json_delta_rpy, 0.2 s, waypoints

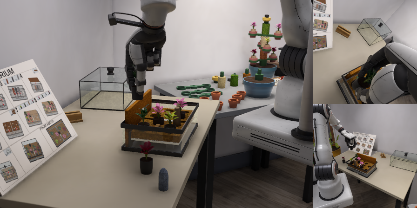R 322 460 223, -1 1 -100, 90 -44 -1, 25, tips 22 43 176, 34 89 178, 9 89 177, -14 61 80, -31 59 72. Base. Camera -567 1185 526, 71 -64 -30, -67 -74 0

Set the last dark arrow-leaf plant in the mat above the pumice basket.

{"arm": {"position": {"x": 30.4, "y": -45.5, "z": 0.6}, "rotation": {"roll": -1.1, "pitch": -0.5, "yaw": -8.0}, "grip": 0.07, "thumb": {"thumb_x": 0.9, "thumb_y": 7.5, "thumb_z": -1.8}, "index": {"index_x": -0.8, "index_y": -4.7, "index_z": -1.4}, "middle": {"middle_x": 0.0, "middle_y": -2.3, "middle_z": -0.6}, "ring": {"ring_x": -0.4, "ring_y": -0.3, "ring_z": 0.0}, "little": {"little_x": 0.7, "little_y": -0.3, "little_z": 0.5}}, "base": {"forward": 0.1, "left": 0.0, "turn_left": 0.0}}
